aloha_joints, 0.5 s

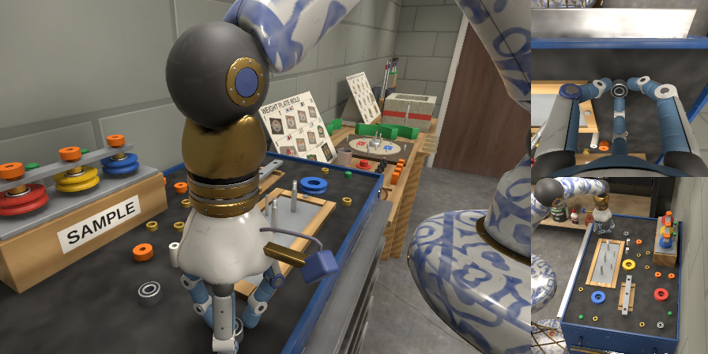R joints -25 39 36 93 -25 57 8, 379 383 18, -1 0 -100, 49 87 0, 25, tips 0 -21 146, 18 10 146, -18 10 146. Torso joints 574. Base. Camera 234 569 295, 45 -79 -41, -87 -50 1
[-0.439, 0.673, 0.620, 1.621, -0.439, 0.992, 0.145, 0.18, 0.000, -0.021, 0.146, 0.018, 0.010, 0.146, -0.018, 0.010, 0.146, 0.574, 0.000, 0.000, 0.000]

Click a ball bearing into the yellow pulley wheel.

[-0.437, 0.670, 0.621, 1.622, -0.437, 0.995, 0.144, 0.04, 0.000, -0.014, 0.144, 0.010, 0.006, 0.144, -0.010, 0.006, 0.143, 0.574, 0.000, 0.000, 0.000]
